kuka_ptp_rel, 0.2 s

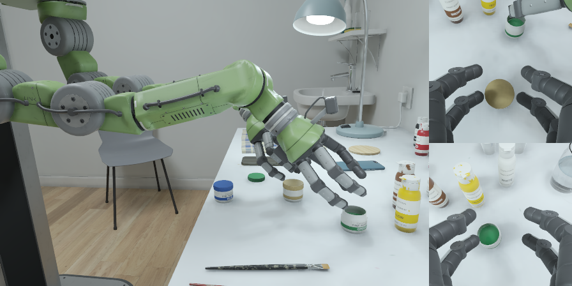R joints -5 35 34 33 144 68 -83, 829 -192 91, 70 -19 -68, -28 -96 -2, 55, tips 18 -35 146, 18 35 146, -18 35 147, -18 -35 146. L joints -15 22 52 26 39 -69 81, 745 -54 75, 55 -45 -70, -62 -78 0, 44, tips 18 31 146, 18 -29 146, -18 -29 146, -18 29 146. Torso joints 556. Camera 692 -710 309, -17 95 -26, 98 17 -5

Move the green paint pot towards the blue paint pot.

R: PTP_REL {A1 -1.49, A2 0.87, A3 -0.68, A4 -0.65, A5 -1.45, A6 0.13, A7 0.89}
R: GRIP(59.6)
L: PTP_REL {A1 2.64, A2 -7.24, A3 5.08, A4 5.39, A5 6.65, A6 -0.92, A7 -5.37}
L: GRIP(51.1)
L: SET_index({index_x 0.0, index_y -1.7, index_z -0.1})
L: SET_middle({middle_x 0.0, middle_y -1.7, middle_z -0.1})
L: SET_ring({ring_x 0.0, ring_y 2.1, ring_z 0.0})
